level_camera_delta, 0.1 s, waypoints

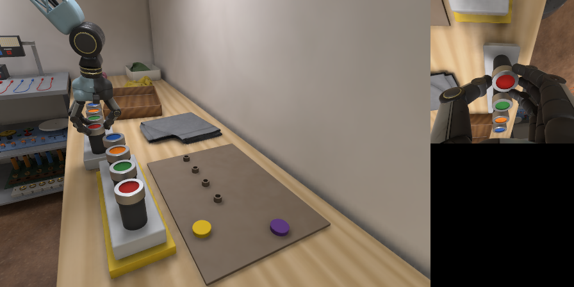R -400 333 761, -16 98 10, -90 -11 -43, 51, tips 0 -32 173, 30 28 175, 0 43 179, -30 26 176. Camera 1279, 1 46 89, 100 -2 0

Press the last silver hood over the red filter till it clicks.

R498505498500500498502t500499500i500501500m500501500r500501500
